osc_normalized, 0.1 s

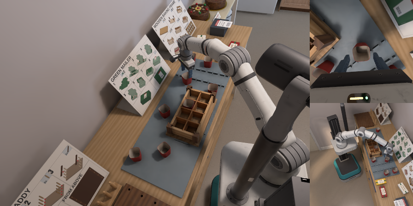R 576 457 96, 0 0 -100, 76 65 0, 69. Base. Camera -346 292 1033, 56 26 -79, 23 -96 -15

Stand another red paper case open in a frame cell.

[0.000, 0.000, 0.000, 0.000, 0.000, 0.000, -0.25, 0.000, 0.000, 0.000]
